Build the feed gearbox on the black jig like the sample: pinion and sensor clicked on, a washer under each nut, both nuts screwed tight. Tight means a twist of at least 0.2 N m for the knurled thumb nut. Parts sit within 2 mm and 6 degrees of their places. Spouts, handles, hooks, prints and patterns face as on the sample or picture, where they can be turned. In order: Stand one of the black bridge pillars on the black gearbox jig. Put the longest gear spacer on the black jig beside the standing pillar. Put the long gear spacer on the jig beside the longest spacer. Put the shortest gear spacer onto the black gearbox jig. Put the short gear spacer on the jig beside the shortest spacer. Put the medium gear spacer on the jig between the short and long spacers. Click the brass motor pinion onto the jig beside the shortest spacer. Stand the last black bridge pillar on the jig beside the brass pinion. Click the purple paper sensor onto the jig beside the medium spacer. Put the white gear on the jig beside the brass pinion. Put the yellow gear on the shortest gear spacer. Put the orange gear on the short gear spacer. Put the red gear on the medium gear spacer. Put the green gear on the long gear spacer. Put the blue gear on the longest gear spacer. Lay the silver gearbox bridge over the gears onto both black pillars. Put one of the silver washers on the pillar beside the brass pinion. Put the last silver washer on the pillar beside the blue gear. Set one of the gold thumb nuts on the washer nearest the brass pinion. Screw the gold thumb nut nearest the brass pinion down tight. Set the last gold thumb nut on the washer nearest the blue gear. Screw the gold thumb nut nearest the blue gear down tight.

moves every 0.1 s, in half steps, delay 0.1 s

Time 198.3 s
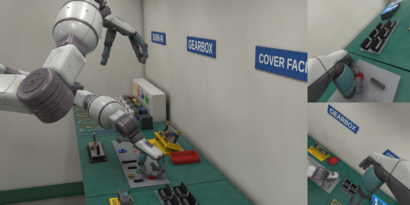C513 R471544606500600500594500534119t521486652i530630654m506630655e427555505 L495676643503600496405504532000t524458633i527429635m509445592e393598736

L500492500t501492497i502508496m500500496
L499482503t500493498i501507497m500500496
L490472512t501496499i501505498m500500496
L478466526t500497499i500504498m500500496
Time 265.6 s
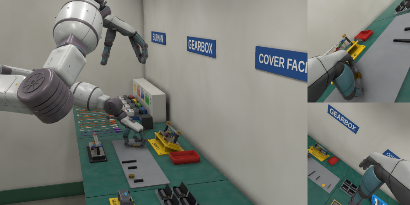C513 R471544606500600500594500534119t521486652i530630654m506630655e427555505 L472677746504600497403504523010t524465634i526423636m508446593e342589784

Lt501496498i501504497m500501496
L500498500
L500490500t501495499i501505499m500500496
L498482501t500495499m500500496
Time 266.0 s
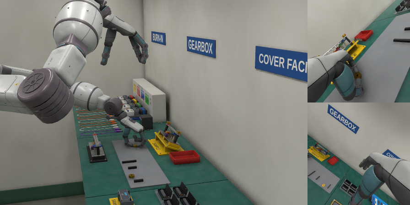C513 R471544606500600500594500534119t521486652i530630654m506630655e427555505 L472677746503600497403504523009t524464633i527423635m508447589e342589784

L490470502m500500496
L477460502t500494498i501506498m500500496
L457454506m500500496
L438454507
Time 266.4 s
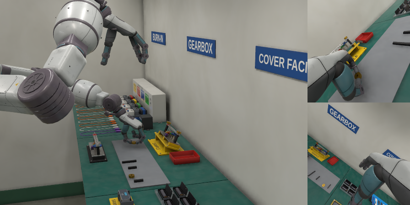C513 R471544606500600500594500534119t521486652i530630654m506630655e427555505 L470671746504600497403504523009t524464633i527424635m508447584e339586786

L420454509501498502500m500499497
L407456510499498503500e415464530
L402460512e406464528
L397464512m500498498e402468523
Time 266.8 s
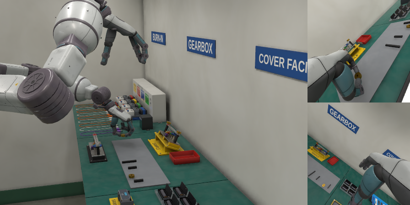C513 R471544606500600500594500534119t521486652i530630654m506630655e427555505 L454661748504600497403504522009t524464633i527424636m509446580e323580792

L395472512499498503500e398472518
L395480512e400472513
L406486511e413470508
L420494509e424478503
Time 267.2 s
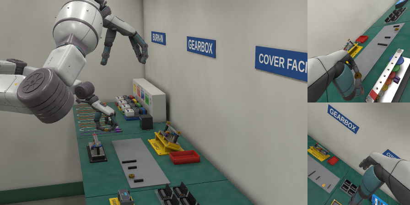C513 R471544606500600500594500534119t521486652i530630654m506630655e427555505 L432654750504600497402504521010t524464633i527424636m508444578e301574796

L445500506
L465506503499498503500
L484506502
L496506500
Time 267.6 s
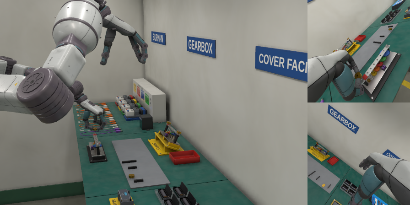C513 R471544606500600500594500534119t521486652i530630654m506630655e427555505 L418654751503600497402504521010t524464633i527424636m508444578e289570796

hold
hold
hold
hold
L498502501
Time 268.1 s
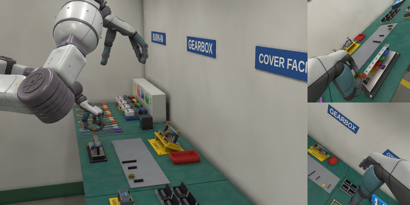C513 R471544606500600500594500534119t521486652i530630654m506630655e427555505 L418655751502600497402503520010t524464633i527424636m508444578e288570796

L499504503499500498500
L499504503
L500504500
L500504500
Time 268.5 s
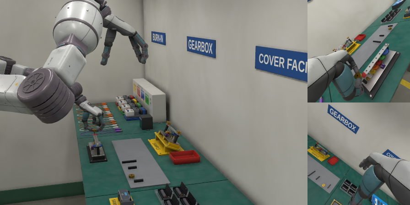C513 R471544606500600500594500534119t521486652i530630654m506630655e427555505 L418655751503600496402504520010t524464633i527424636m508444578e288571796

L500504500
L500504500
L500504500
L500504500
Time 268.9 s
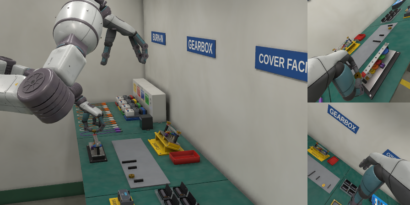C513 R471544606500600500594500534119t521486652i530630654m506630655e427555505 L418656751503600496402504520010t524464633i527424636m508444578e288571796

L500504500
L500504500
L500506500t502494498
hold
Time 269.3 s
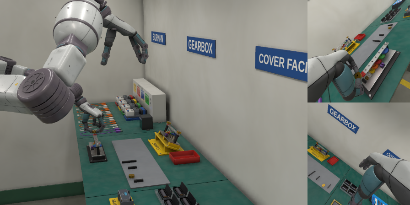C513 R471544606500600500594500534119t521486652i530630654m506630655e427555505 L418657751503600496402504520010t524464633i527424636m508444578e288571796

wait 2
Lt501496499i500504498
Lt500499500i500502500
Lt500501500i500499500
L498502501
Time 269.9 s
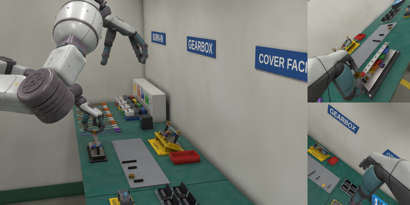C513 R471544606500600500594500534119t521486652i530630654m506630655e427555505 L418657751503600496402504520011t524464633i526422636m508444578e288571796

Lt500501500i500499500
Lt500501500
Lt500504500i500497500
Lt500507500i499491499m500501504
Lt500509501i498487499m500502509
Lt499510504i498489500m500502509
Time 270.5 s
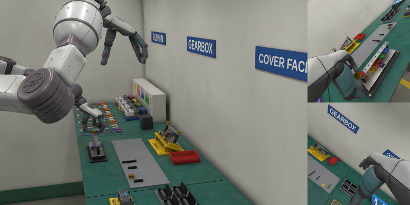C513 R471544606500600500594500534119t521486652i530630654m506630655e427555505 L417658751503600496402504520023t524472633i525413635m508445583e288571796

Lt498510509i498491506m500501508
Lt496510514i497493511m500500506
Lt498508514i497491515
Lt500509511i498491513
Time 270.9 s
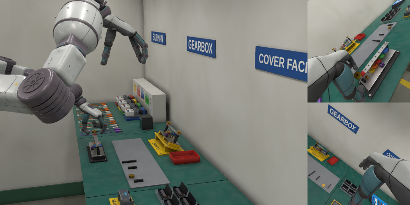C513 R471544606500600500594500534119t521486652i530630654m506630655e427555505 L417658751503600496402504520039t521484646i522402644m508446591e288571796

Lt502505505
Lt502502502m500500501
hold
hold
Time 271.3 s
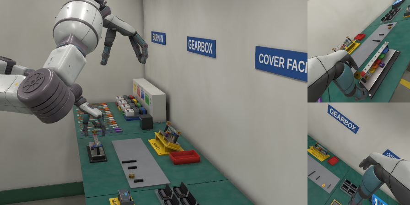C513 R471544606500600500594500534119t521486652i530630654m506630655e427555505 L417658751503600496402504520049t523490653i521394655m508446593e288571796

Lt498500500
hold
Lt499500500
hold
L497500499
L496500500
L494500500
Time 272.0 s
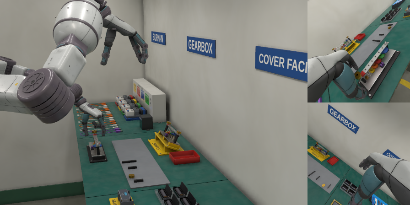C513 R471544606500600500594500534119t521486652i530630654m506630655e427555505 L417658751503600496402504520049t521489653i521395655m508446593e288571796

L493502503
L493502503
L494500500
L494498500
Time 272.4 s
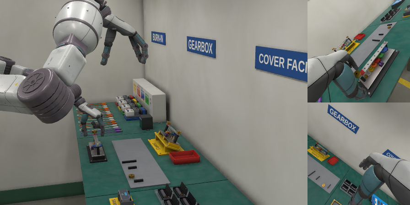C513 R471544606500600500594500534119t521486652i530630654m506630655e427555505 L416658752503600496402504520049t521489653i521395655m508446593e287571796

L492496501
L492494501
L490492495
L484492491
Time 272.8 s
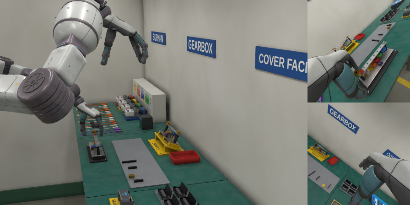C513 R471544606500600500594500534119t521486652i530630654m506630655e427555505 L414657752503600496402504520049t521489653i521395655m508446593e285570796

L479492489
L474492488
L471492492
L470494494
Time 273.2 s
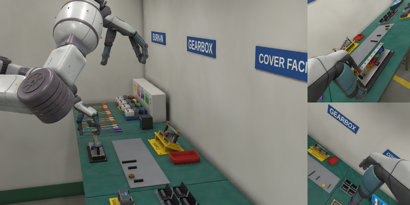C513 R471544606500600500594500534119t521486652i530630654m506630655e427555505 L410655749503600496402504520049t521489653i521394655m508446593e281569795

L470496501
L472498504
L474498510i501510501
L477498517i500511500
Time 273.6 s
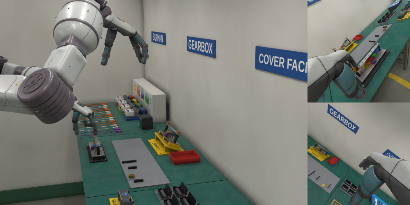C513 R472544606500600500594500534119t521486652i530630654m506630655e427555505 L404654749503600496402504521053t521489653i522387654m508446593e276567795

L484500525i499510500
L493502531
L503502531i497502500
L511502524i499498500
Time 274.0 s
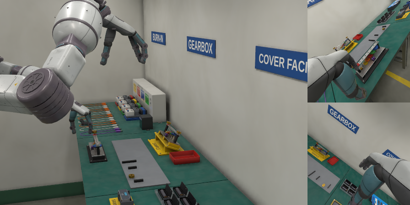C513 R471544606500600500594500534119t521486652i530630654m506630655e427555505 L400654753503600496402504521047t521489653i522399655m508446593e271565794

L517500517i499495500
L521500511500500500500i500494500
L526500505i500492500
L527500498i500490500
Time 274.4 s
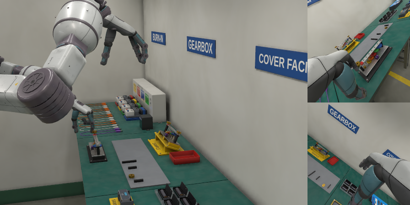C513 R471544606500600500594500534119t521486652i530630654m506630655e427555505 L403654757503600496402504520045t522489653i521402655m508446593e273566794

L527500487i500488500
L524500478i500489499
L515500473i501492499
L504500473
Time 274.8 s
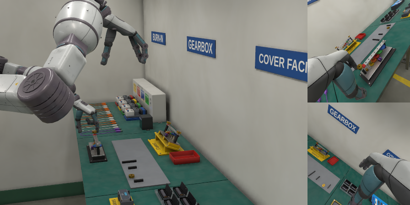C513 R471544606500600500594500534119t521486652i530630654m506630655e427555505 L408654756503600496402504520051t521489653i520391655m508446593e277568795

L497498475i501502500
L490500478i501505501
L485500482i500506501
L480502488i500507501
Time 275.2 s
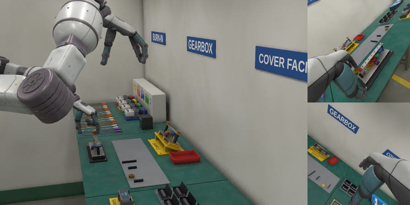C513 R471544606500600500594500534119t521486652i530630654m506630655e427555505 L408654750503600496402504520052t521489653i521389654m508446593e279568795

L476500494i500509501
L474500504i500509500
L475500514i500509500
L480500521
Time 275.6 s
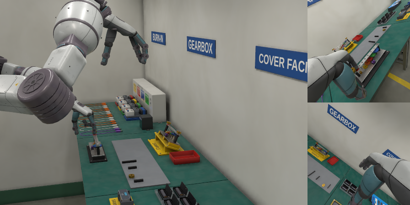C513 R471544606500600500594500534119t521486652i530630654m506630655e427555505 L404654748503600496402504521050t521490653i522392655m508446593e275567795

L486502525
L494502530
L503500529i498499500
L509500524i498498500
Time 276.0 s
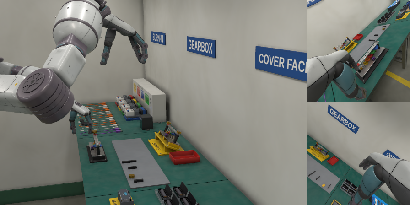C513 R471544606500600500594500534119t521486652i530630654m506630655e427555505 L401654753503600496402504521046t521490653i522400655m508446593e271565794

L517500517i498496500
L521500511i499495500
L526500505i500493499
L527500498i500491499
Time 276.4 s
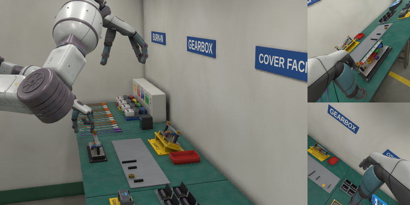C513 R471544606500600500594500534119t521486652i530630654m506630655e427555505 L403654757503600496402504520045t522489653i521402655m508446593e273566794

L525500488i500489499e527502504
L523500481i500489500
L515498473i501491500
L506500470
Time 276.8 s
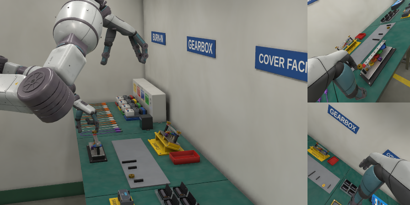C513 R471544606500600500594500534119t521486652i530630654m506630655e427555505 L408654756503600496402504520050t521489653i520392654m508446593e278567795

L496498474i501500500
L490500478i501502500
L485500484i500505501
L480500488i500506501
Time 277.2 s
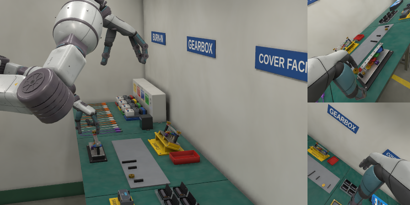C513 R471544606500600500594500534119t521486652i530630654m506630655e427555505 L408654750503600496402504520052t521489653i521388654m508446593e279568795

L476500494i500508501
L475502501i500509500
L476502511i500509500
L480500521i499508500
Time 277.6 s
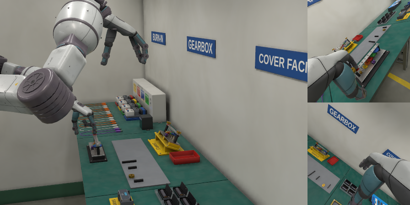C513 R471544606500600500594500534119t521486652i530630654m506630655e427555505 L404654748503600496402504521051t521490653i522391655m508446593e275567795

L487500527
L494500530
L503500529
L509500524i499498500
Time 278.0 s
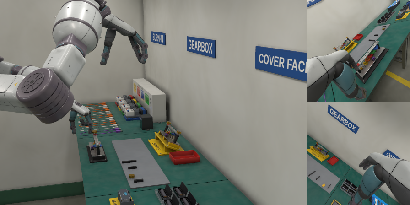C513 R471544606500600500594500534119t521486652i530630654m506630655e427555505 L401654753503600496402504521047t521490653i522400655m508446593e271565794

L517500517i499497500
L521500511i499495500
L524500506i499493500
L527502498i500491500
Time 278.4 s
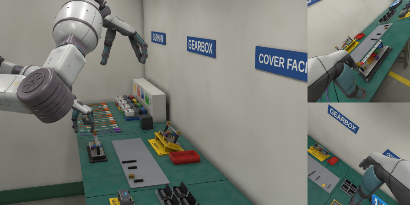C513 R471544606500600500594500534119t521486652i530630654m506630655e427555505 L403654757503600496402504520045t521489653i521402655m508446593e273565794

L525502488i500490500
L523500481i500490499
L513498473i501492499
L506498472
